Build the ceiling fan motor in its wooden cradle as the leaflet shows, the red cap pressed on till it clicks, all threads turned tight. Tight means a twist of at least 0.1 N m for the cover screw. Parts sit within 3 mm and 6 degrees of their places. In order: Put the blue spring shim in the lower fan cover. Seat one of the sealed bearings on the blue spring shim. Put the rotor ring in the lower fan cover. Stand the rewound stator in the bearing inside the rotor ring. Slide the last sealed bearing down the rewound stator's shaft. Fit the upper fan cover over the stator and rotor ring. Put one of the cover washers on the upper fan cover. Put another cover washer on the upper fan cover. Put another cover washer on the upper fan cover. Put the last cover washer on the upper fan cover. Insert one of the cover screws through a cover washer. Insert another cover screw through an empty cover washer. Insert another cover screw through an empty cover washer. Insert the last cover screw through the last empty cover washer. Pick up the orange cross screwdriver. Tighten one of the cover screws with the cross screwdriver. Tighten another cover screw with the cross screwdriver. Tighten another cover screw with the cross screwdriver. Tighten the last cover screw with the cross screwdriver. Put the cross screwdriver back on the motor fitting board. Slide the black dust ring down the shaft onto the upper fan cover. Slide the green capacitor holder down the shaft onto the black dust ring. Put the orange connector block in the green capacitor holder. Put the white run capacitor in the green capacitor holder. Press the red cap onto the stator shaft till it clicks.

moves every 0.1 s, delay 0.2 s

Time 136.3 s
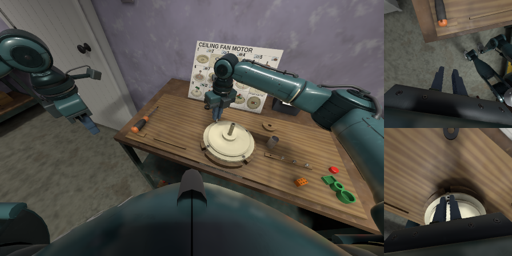C548 R525598352500600500591500541009e586548308 L424575317500600500571500429020e370522264 E500548

R500500500
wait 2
R500501500
R499504500
R499506501
R499505501499500500500
R500504500
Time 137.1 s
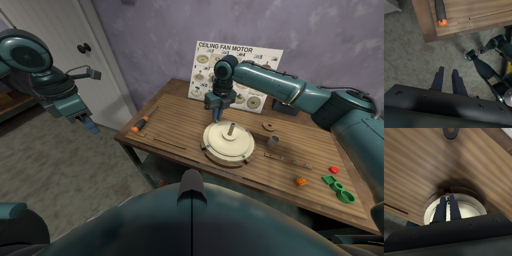C548 R525598352500600500591500541009e586549308 L424575317500600500571500429020e370522264 E500548

R500503499
R500503499
R499503500
R500504500
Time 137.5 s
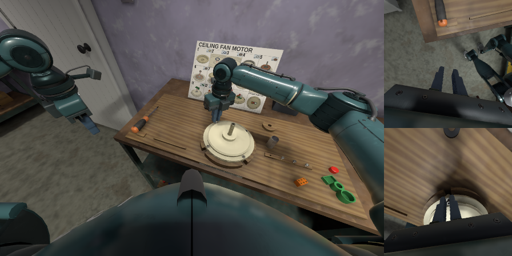C548 R525600352500600499591500541009e585550308 L424575317500600500571500429020e370522264 E500548

R500505500
R500506500
hold
R500500500
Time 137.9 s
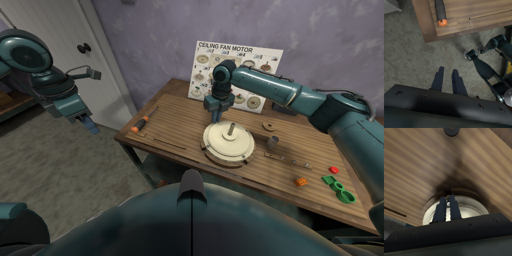C548 R525602352500600499591500541010e585551308 L424575317500600500571500429020e370522264 E500548

hold
hold
hold
hold
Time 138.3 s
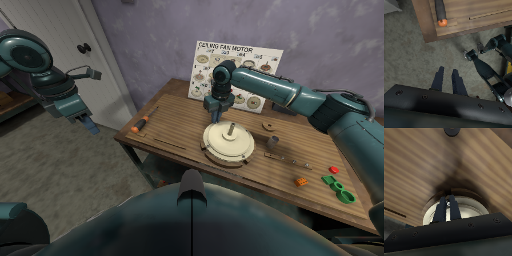C548 R525602352500600499591500541009e585551308 L424575317500600500571500429020e370522264 E500548

hold
R500500500500500500514
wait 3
R502493498
R506482496
